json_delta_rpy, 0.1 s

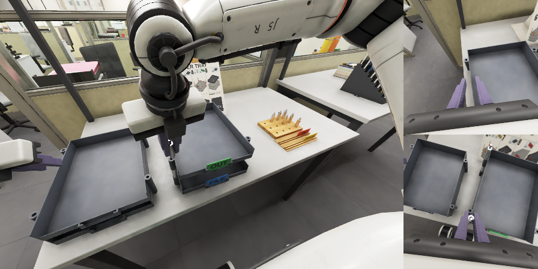R 407 -44 193, 30 4 -95, 14 -99 1, 14. L 543 300 124, 58 2 -81, 3 -100 0, 28. Base. Head -21 41. Camera 149 -30 457, 70 -27 -66, -36 -93 0

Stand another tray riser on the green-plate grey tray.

{"right": {"position": {"x": 0.2, "y": 0.9, "z": -1.8}, "grip": 0.00}}
